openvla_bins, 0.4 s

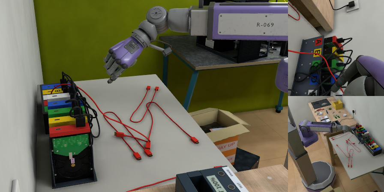R -97 -54 1030, -56 67 49, -36 34 -87, 0, tips 15 34 122, 16 62 122, 7 36 87, -9 31 78, -19 32 71. Base. Camera 604, 2 -90 -43

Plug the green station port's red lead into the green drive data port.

147 198 150 154 90 141 0 128 128 128 128 128 128 128 128 128 128 128 128 128 128 128 128 128 128
